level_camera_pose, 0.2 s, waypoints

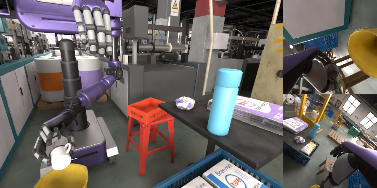R -178 10 651, 0 100 0, 45 0 -89, 168, tips 26 -18 216, 37 182 218, 7 183 219, -22 184 213, -49 181 180. L -404 523 579, 56 40 -73, 80 -1 60, 73, tips 26 -30 218, 42 -129 219, 11 -130 219, -18 -75 98, -39 -73 89. Camera 993, 1 31 95, 100 -2 0
R456503413500600500545500411168t500500500i500500500m500500500r500500500l500500500 L399631395556540427580499560073t500500500i500500500m500500500r500500500l500500500

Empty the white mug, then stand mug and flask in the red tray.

L400631393550555434580500560059t502479497i498510498m500510497l501501500
